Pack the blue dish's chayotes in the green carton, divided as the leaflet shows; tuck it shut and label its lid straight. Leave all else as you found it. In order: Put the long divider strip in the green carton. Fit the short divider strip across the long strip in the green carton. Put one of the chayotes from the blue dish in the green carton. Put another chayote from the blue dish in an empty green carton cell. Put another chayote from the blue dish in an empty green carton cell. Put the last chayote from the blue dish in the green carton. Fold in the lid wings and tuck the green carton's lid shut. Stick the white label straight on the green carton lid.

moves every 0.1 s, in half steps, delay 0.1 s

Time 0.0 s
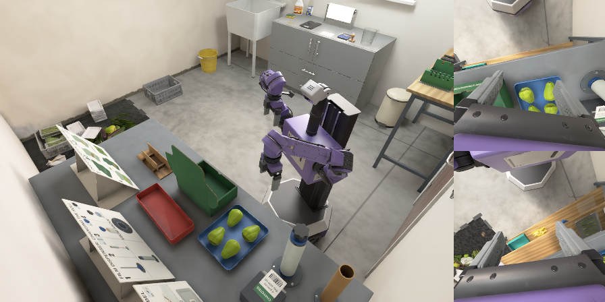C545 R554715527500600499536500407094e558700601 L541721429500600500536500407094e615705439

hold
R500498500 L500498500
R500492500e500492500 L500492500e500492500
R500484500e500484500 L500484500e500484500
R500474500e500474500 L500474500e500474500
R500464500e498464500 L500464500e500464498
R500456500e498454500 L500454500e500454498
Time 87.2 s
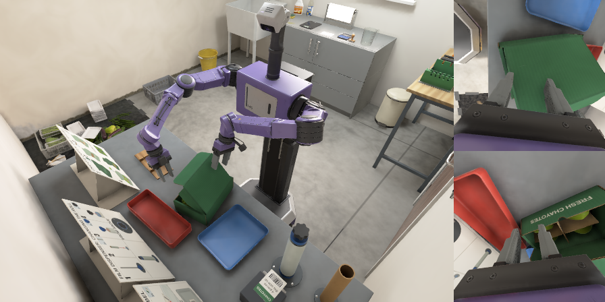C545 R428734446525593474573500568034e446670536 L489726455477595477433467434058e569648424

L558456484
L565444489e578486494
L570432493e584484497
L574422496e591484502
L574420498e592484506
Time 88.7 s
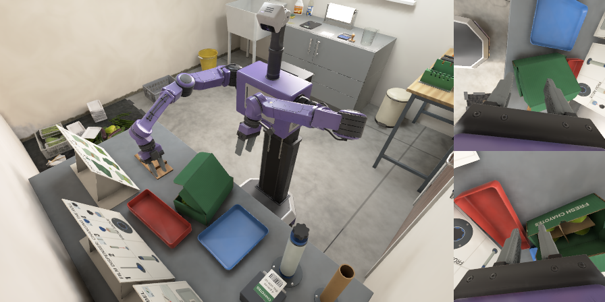C545 R421730449525593474573499568034e446669537 L514701452477594477433467434058e600643424

L426596506501448520500e394488504
L418614523499436526500e366484512
L427614544500428532500e352482528
L444604564501424536500e349478546
L464588577502422542500e355474566
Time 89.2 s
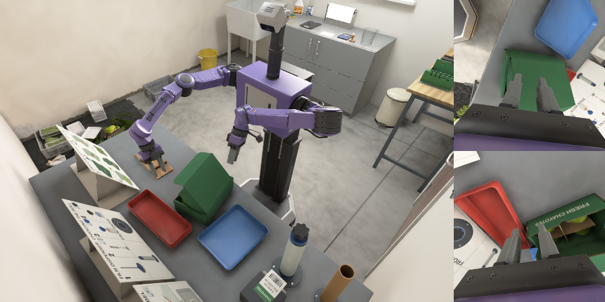C545 R421730449525593474573499568034e446669537 L500721456474590466472459413030e575639427

L477572586502422544500e360472583
L486560593502424548500e366472601
L486550595504426548500
L478542594505430550500
L463538588507432552500e391496634
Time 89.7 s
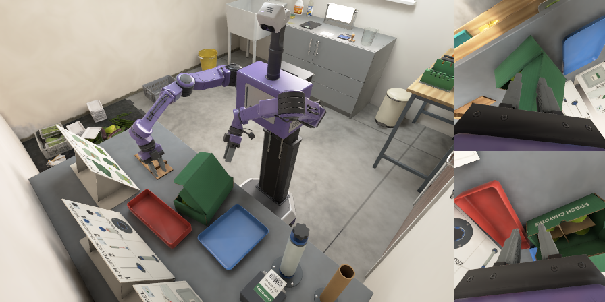C545 R421730449525593474573499568034e446669537 L496733471469583453526460412030e553634442

L439536569507434554500e404514624
L413536544507436554500e416530608
L386538509507438556500e427552574
L368540477507442556500e435584525
L375540458509452549500e447602481
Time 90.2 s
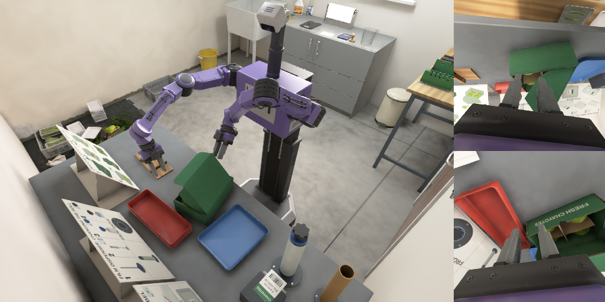C545 R421730449525593474573499568034e446669537 L482740482465573441572481433030e534637465

L397536451507462539500e462604457
L434526460503476526500e479576462
L466514474
hold
hold
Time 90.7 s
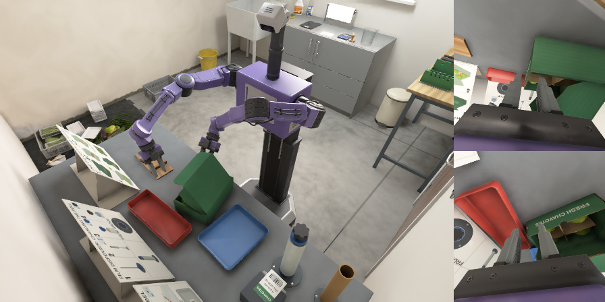C545 R421730449525593474573499568034e446669537 L465746475463568436587500450030e527653462

L500500498500500502500
hold
hold
L494510489
L489520479
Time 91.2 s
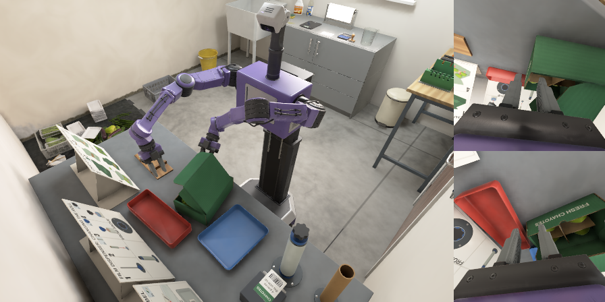C545 R421730449525593474573499568034e446669537 L465746474463567436587501450030e527654461

L482530470
L481534466e496530484
L479534466e499540474
L482532468e501548466
L487524478e502540471
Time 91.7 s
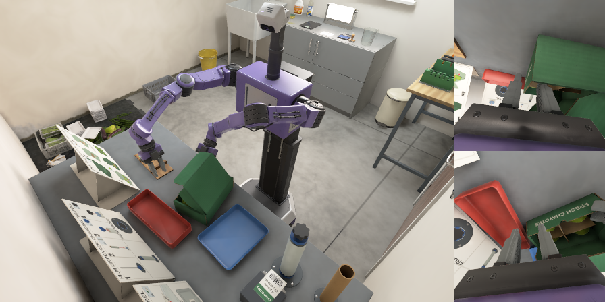C545 R421730449525593474573499568034e446669537 L462751469463567436587501450030e526658459

hold
hold
L500500500500500500470
L500500500
hold
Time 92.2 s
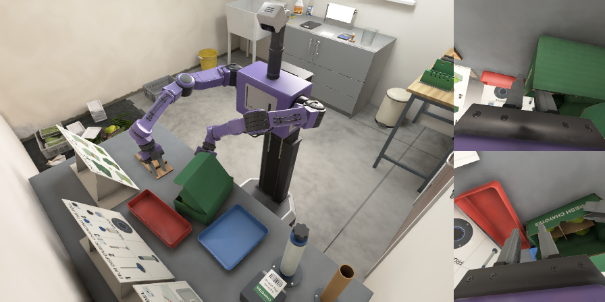C545 R421730449525593474573499568034e446669537 L460754467463567436587501450009e526664455

hold
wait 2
R496504501500508502500 L504500501500504500500
R490510501501514504500 L509500505500508500500
R484516504501522506500 L515500510500516500500
R480520505499528506500 L522500513502522500500
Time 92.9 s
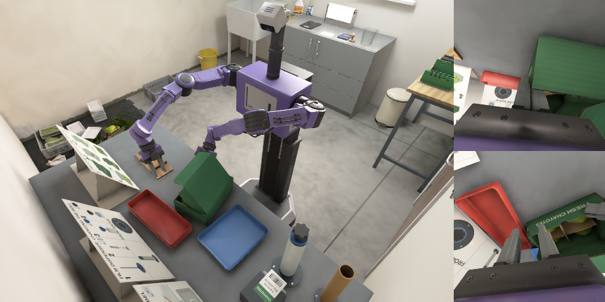C545 R421731449524594474575500566034e446669538 L461754467462567436586501449007e526663455

R480522505499534506500 L531500518502532500500
R478524505497536508500 L537500519502538500500e527482462
R478522503497538508500 L543500520500546500500
R480520503495538507500 L547500520500548500500
R482518502495538507500 L551500517502552500500
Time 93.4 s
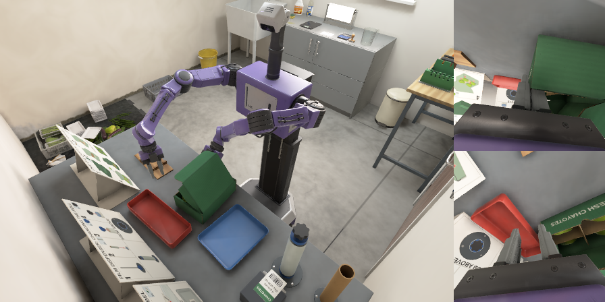C545 R416735449512594468588505546034e443666542 L467754470448567447572501430007e531659449

R482516502493538507500 L550500513502552498500
R484514502493538507500 L549500508502552498500
R484516502493538505500e496486515 L549500504500552498500
R484514502491538505500 L548500500500552500500
R484514502490538503500 L550500497500552500500
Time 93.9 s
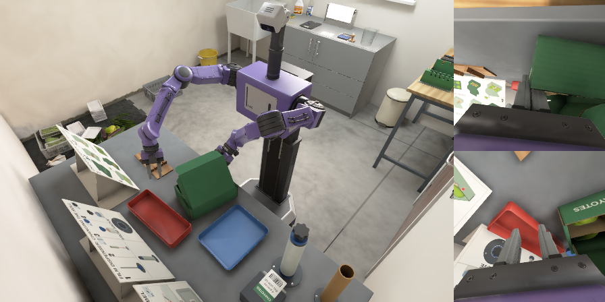C545 R413739450499593463597510522034e443662545 L477754472433567468544501410007e541654439

R484512500488538504500 L548500494500552498500
R486512500488536504500 L547500490500552498500
R488512500488534504500 L543500486500550498500e585494444
R488510502488530504500 L539500487502546498500e613532422
R488510502488530502500 L534500485502544498500e656582400
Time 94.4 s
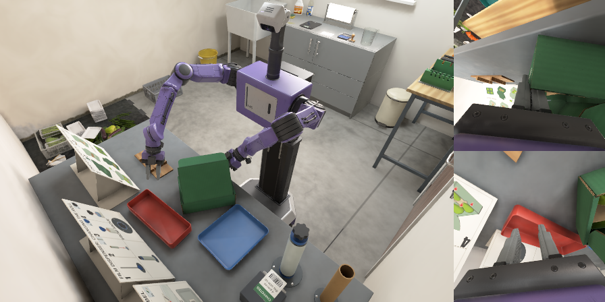C545 R410741450488590458599513499034e443659546 L485754470426567490514500401007e552651431

R486510500486532502500 L534500479502546500500e681604407
R486512500486534502500 L534500471500550502500e673586435
R484512500484534502500 L534500465500552502500e637548468
R486514500482534502500 L531500464500552502500e597508489
R482516500482534502500 L527502462500552500500e561478500
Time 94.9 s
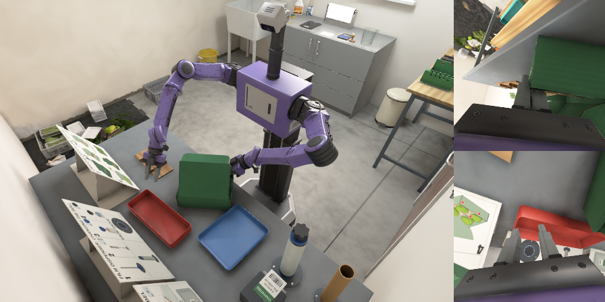C545 R408743450477586454596513476034e446655543 L492754466428568514482501402007e582665416

R482518500480534501500 L523502461502552500500
R482518498480534501500 L518502457502552500500
R481518496480532501500 L516502453500550500500
R481520494478532501500 L512502454500548500500e450440521
R479518493478530501500 L508502457500544498500e440446522
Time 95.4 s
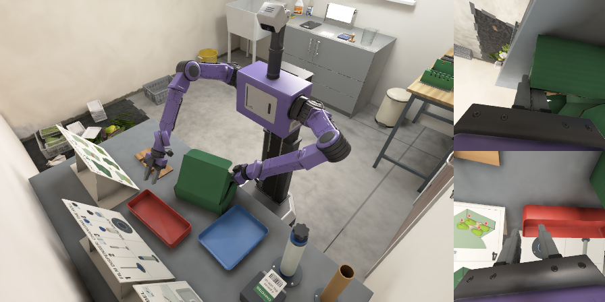C545 R405747450465579450588509453034e454650534 L497753459436567538449501414007e589659416

R481518490480528501500 L505502459500538498500e436454523
R483514490482522500500 L501502466498532498500e442464522
R487510490486518500500 L501502474498524498500e450474519
R489506491490512501500 L500502482498516498500e462482515
R493504495494508501500 Le475490509
